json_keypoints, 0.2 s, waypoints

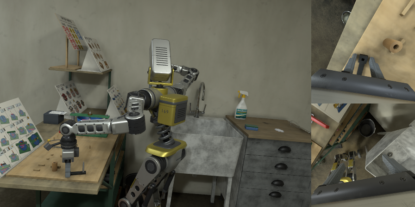R 308 -349 298, 0 0 -100, 0 -100 0, 110. L 97 607 26, 0 0 -100, 80 -60 0, 38. Base. Camera -757 1244 580, 54 -82 -20, -82 -56 9
{"right": {"points": [308.0, -348.6, 418.0, 307.9, -283.7, 297.9, 308.0, -413.7, 298.0]}, "left": {"points": [96.8, 606.4, 145.9, 120.2, 589.2, 25.9, 74.0, 624.2, 25.9]}, "base": [0.0, 0.0, 0.000]}

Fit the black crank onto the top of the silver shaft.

{"left": {"points": [96.7, 606.3, 146.2, 105.0, 600.5, 26.2, 89.0, 612.7, 26.2]}, "base": [0.2, 0.0, 0.000]}
